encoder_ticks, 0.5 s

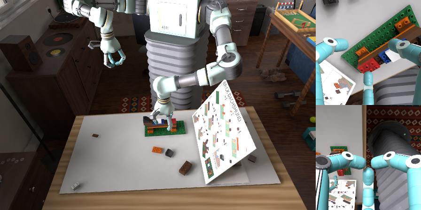R joints 106 43 -99 120 -112 104 44, 419 -181 341, 0 0 -100, -100 1 0, 10, tips 0 -13 133, 11 7 133, -11 6 133. L joints 78 29 -101 95 -128 88 -26, 494 133 122, 0 0 -100, 36 -93 0, 70, tips 0 42 146, 37 -21 145, -37 -22 145. Torso joints 491. Base. Camera 1120 458 906, -63 -36 -68, -45 89 -5
3249,2536,924,3417,776,3230,2551,10,0,-13,133,11,7,133,-11,6,133,2932,2381,895,3126,589,3045,1752,70,0,42,146,37,-21,145,-37,-22,145,491,0,0,2048

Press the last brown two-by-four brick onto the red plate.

3249,2536,924,3417,776,3230,2551,10,0,-13,133,11,7,133,-12,7,133,2878,2410,980,3063,547,3093,2148,69,0,42,146,37,-21,145,-37,-22,145,491,0,0,2048
